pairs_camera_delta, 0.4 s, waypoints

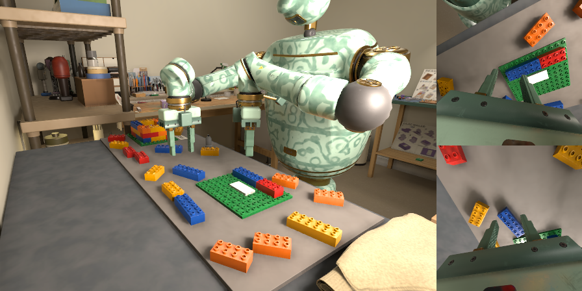R -106 11 767, 1 96 29, 84 -17 51, 48. L 85 8 732, 1 96 29, -5 29 -95, 48. Base. Camera 323, 0 -95 -30

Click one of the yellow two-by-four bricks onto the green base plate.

R: position x=-135 y=-7 z=+81 rotation rx=+0.0 ry=+1.5 rz=+0.6 | L: position x=-85 y=-21 z=+139 rotation rx=+0.4 ry=-0.1 rz=+0.3 | base forward=+0 left=+0 turn_left=+0.0
